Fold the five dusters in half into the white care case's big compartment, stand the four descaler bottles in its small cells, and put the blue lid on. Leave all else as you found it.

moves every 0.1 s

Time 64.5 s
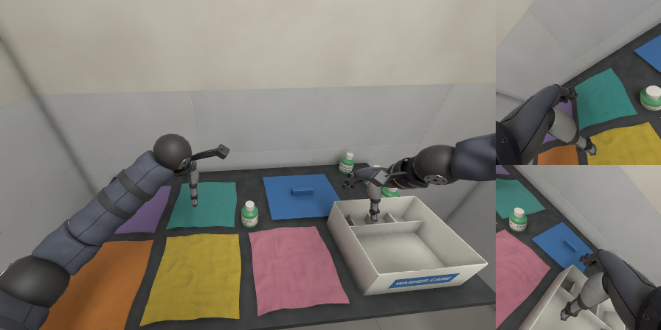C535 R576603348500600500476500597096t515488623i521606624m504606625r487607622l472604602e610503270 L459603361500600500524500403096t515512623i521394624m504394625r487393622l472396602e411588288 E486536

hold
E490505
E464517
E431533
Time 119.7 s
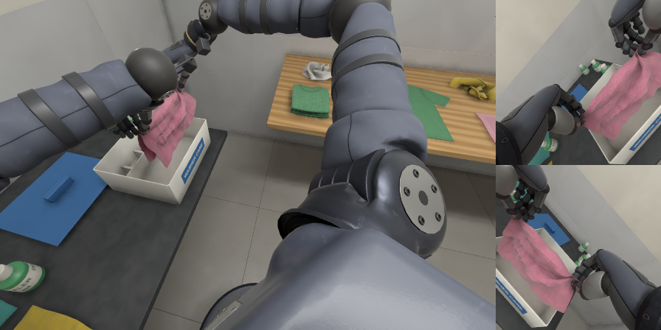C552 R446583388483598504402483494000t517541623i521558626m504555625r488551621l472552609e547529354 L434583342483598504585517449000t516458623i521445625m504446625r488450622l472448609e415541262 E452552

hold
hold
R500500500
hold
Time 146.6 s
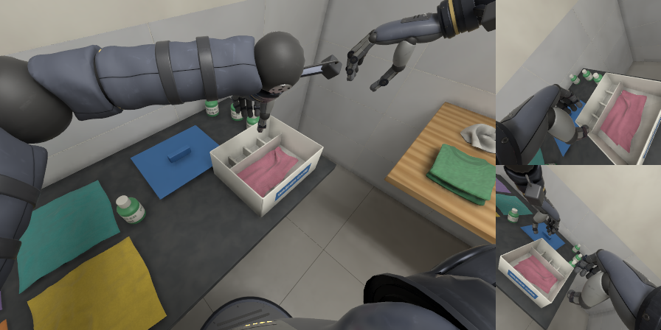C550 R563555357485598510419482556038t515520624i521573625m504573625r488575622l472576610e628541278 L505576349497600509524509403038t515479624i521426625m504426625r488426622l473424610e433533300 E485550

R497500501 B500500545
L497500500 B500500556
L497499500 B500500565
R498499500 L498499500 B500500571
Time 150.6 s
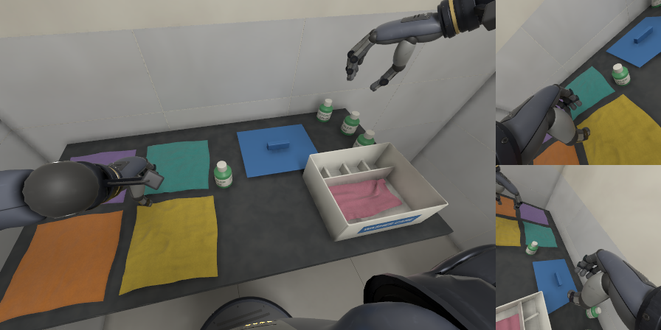C550 R563554356485598510419482556038t515520624i521573625m504573625r488575622l472576610e629541277 L439603314501600507510507401047t515484624i521422625m504422625r487422622l472420610e367549251 E485550

L457518477499503499500m500499500
L458517478t500501500i500499500m500499500r500499500
L463515480499502500500m500499500r500499500
L469512484499502500500
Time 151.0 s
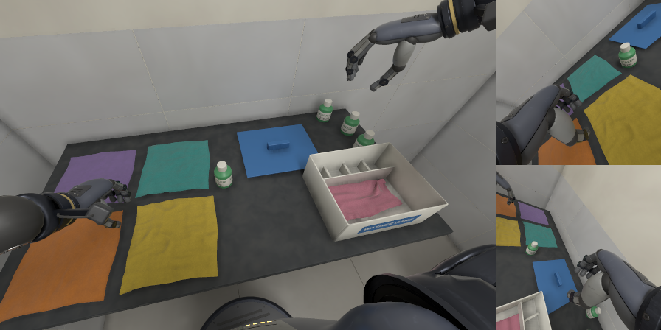C550 R563554356485598510419482556038t515520624i521573625m504573625r488575622l472576610e629541278 L421610305502600506506505400048t515485624i521421625m504421625r487421622l472419610e361553225 E485550

L477509489
L484506492
L492504495
hold
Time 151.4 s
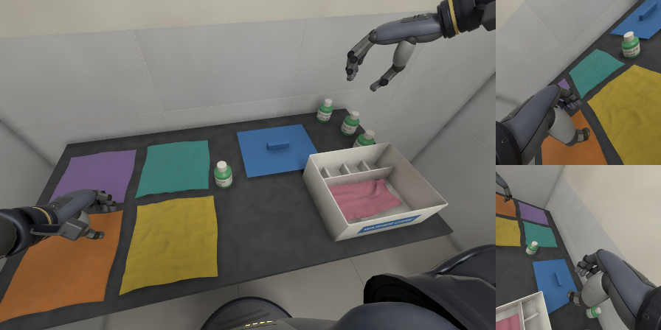C550 R563554356485598510419482556038t515520624i521573625m504573625r488575622l472576610e629541278 L414613301502600505505505400049t515485624i521421625m504421625r487420622l472419610e361553214 E485550

L500500500500501500500
hold
hold
hold
R500501499
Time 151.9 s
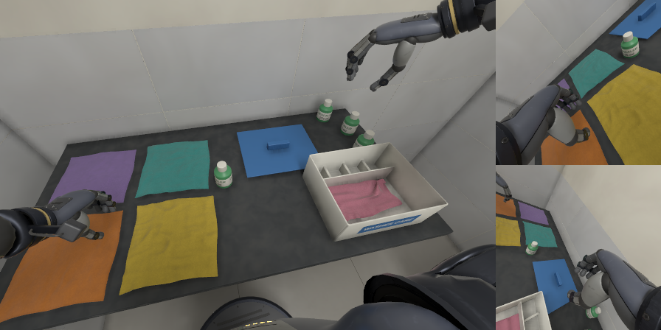C550 R563555356485598510419482556038t515520624i521573625m504573625r488575622l472576610e629541278 L414613301502600505504505400049t515485624i521421625m504421625r487420622l472419610e361553213 E485550

R501503499499502500500
R502506498499503499500
R503509497499505498500
R502512495498506498500
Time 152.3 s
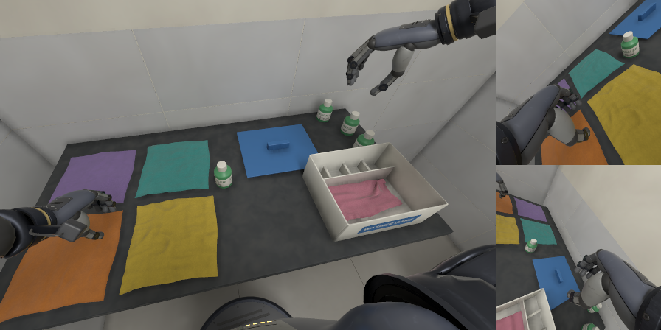C550 R564557356487599510421484559038t515520624i521573625m504573625r488575622l472576610e630543277 L414613301502600505504505400049t515485624i521421625m504421625r487420622l472419610e361553213 E485550

R501515494497507499500
R499517494498508499500
R496518495498509499500
R492518494498509499500
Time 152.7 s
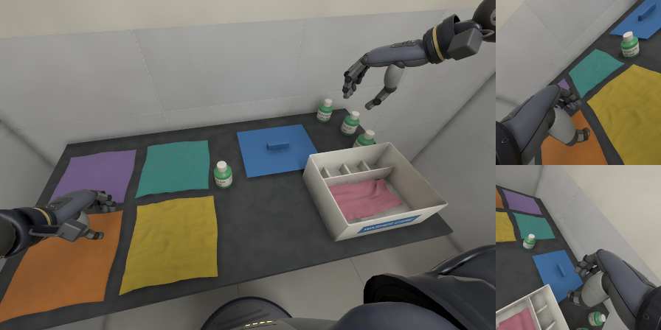C550 R563564353489599508428487569038t515520624i521573625m504573625r488575622l472576610e630549275 L414613301502600505504505400049t515485624i521421625m504421625r487420622l472419610e361553213 E485550

R488518494499509499500
R484516494501508500500
R479513494502507501500
R475511494502506502500e500495502
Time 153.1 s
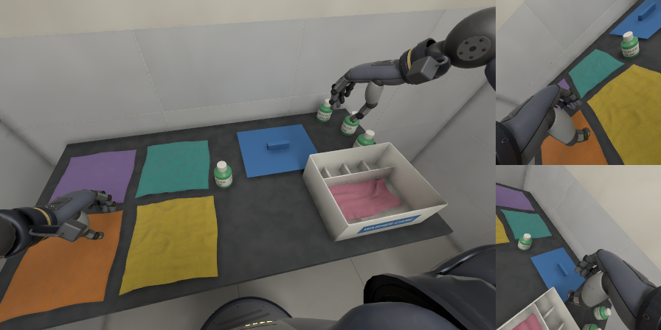C550 R555571350490599510438486577038t515520624i521573625m504573625r488575622l472576610e631551275 L414613301502600505504505400049t515485624i521421625m504421625r487420622l472419610e361553213 E485550

R472508494503505502500
R471504494504504503500
R470501493505503503500e496464501 L500500500
R470499493506502503500
